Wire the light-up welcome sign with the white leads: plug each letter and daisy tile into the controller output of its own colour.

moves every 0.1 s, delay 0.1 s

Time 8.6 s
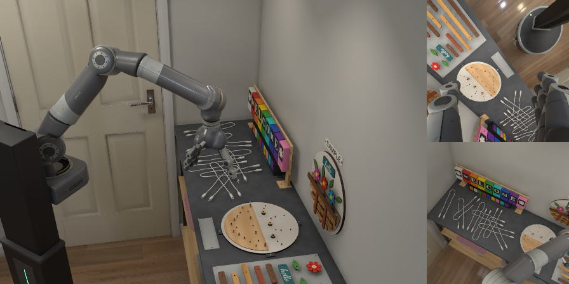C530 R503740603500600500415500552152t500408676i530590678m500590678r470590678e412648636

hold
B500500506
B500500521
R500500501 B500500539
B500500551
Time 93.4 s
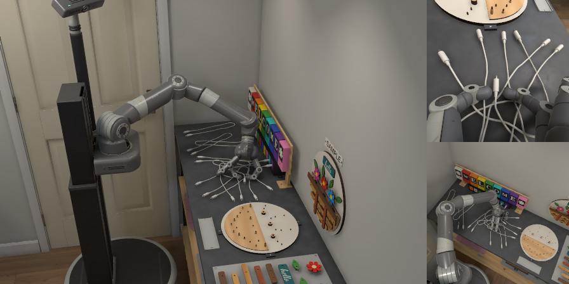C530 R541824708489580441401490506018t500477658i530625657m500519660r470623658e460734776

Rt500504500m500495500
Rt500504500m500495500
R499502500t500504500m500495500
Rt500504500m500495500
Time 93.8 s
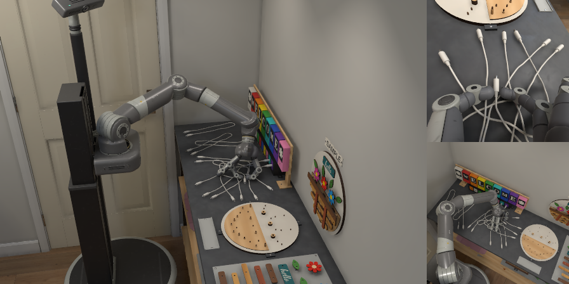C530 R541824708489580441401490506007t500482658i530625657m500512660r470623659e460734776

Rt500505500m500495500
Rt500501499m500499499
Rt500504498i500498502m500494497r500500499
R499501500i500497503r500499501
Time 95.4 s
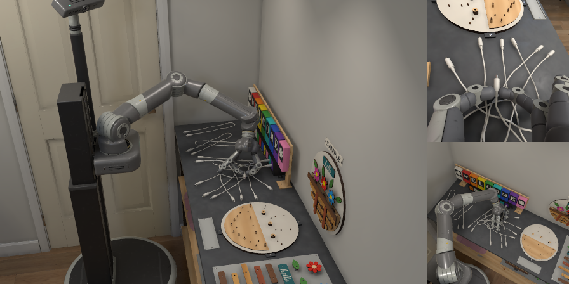C530 R541817708489580441401490505004t500483659i530617664m500510661r470613666e459730776

R495489517500477500500i500499500m500484491r500497502
R494486521501473500500e465467515
R495488520501473500500t500511494i500499501m500483490r500497502e467465509
R497491519500473500500t500512493i500494504m500482489
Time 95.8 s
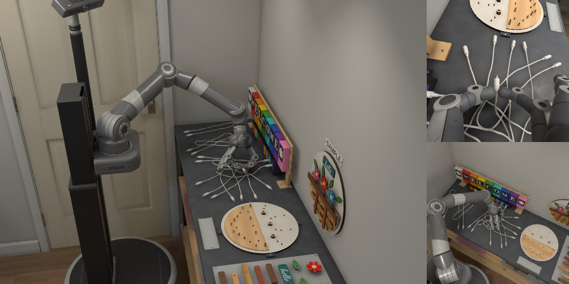C530 R540812715509580441405490471004t500483659i530615664m500510661r470611668e448721782

R499493520500473500500
R501495520501473501500i500497502m500481487r500498501
R502497519501473501500t500513492i500497502r500497502
R503498519501473500500i500496502m500480487
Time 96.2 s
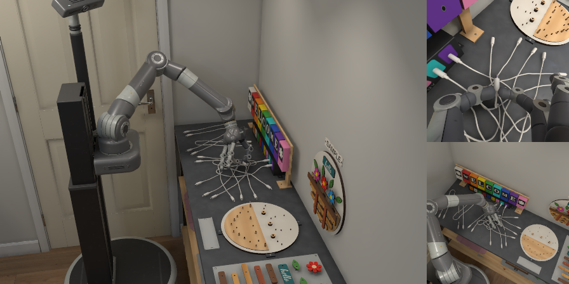C530 R540810724532581451425489435004t500483659i530611668m500510661r470608669e436706782

R503498520501473501500
R503498518501473501500t500514491i500497502m500478485r500498501
R504499517501473501500t500515491i500498501r500498501
R506500518501473501500
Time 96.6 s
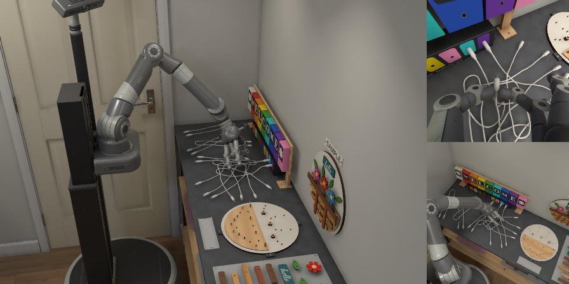C530 R542809734549582471464489408004t500483659i530606671m500510661r470605671e434689769

R509502518501474501500t500516490i500497502m500477484r500498501
R513505517501476501500m500476483r500497501
R518507516501479500500
R523508513501484500500t500517489i500497501m500475482r500498501
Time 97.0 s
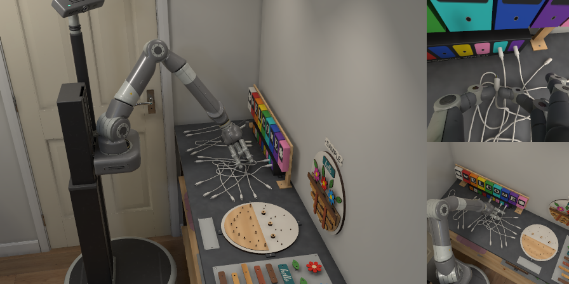C530 R547811741555582489496489401004t500483659i530603672m500510661r470602672e440682756

R526509511501489501500
R526509507501493501500t500518488i500498501m500473481r500498501
R522508504
R512504501501499500500t500518487i500498501m500472479r500497502
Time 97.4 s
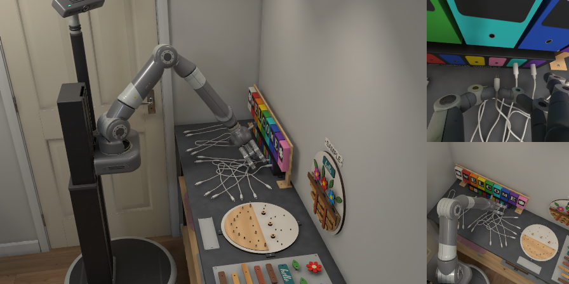C530 R558815746556583497511489401004t500483659i530601673m500510661r470601673e452684745

R503501500
Rt500519486i500497501m500471478r500498501
hold
Rt500520486i500510495r500510495
Ri500518489r500518489
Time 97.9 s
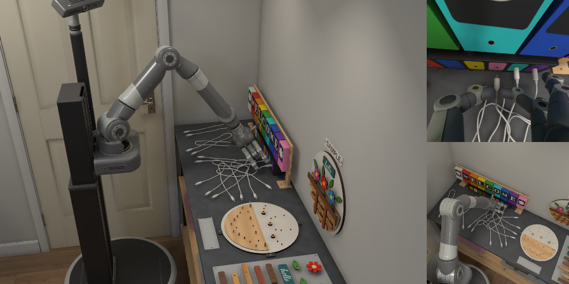C530 R560815746556583498512490401004t500483659i530597675m500510661r470598675e454685744

Ri500518489m500470477r500518489
R500500501i500517488r500517488
Ri500513490r500513489
Ri500508493
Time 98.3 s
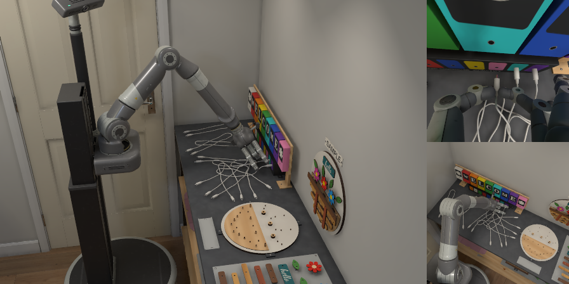C530 R560815746556583498512490401004t500483659i530618663m500510661r470618663e454685744

Ri500504496
hold
hold
hold
R506499501500498500500
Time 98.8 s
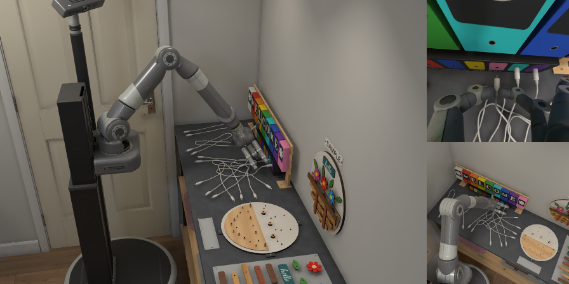C530 R560815746556583498512490401004t500483659i530623659m500510661r470626655e454685744

R511499502500497499500
R511500501
R507500501500499500500
R505499501
